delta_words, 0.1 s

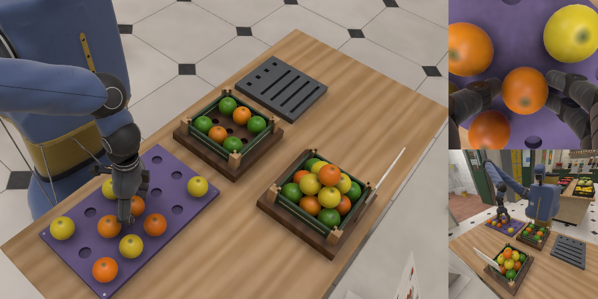R -156 916 552, 0 100 0, 11 0 99, 50, tips 0 -37 177, 15 36 178, -15 36 178. Base. Camera 945, 6 77 63, 100 -8 0

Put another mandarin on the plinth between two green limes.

R right 0 close 18t500514496i500489497m500489497 B500500500
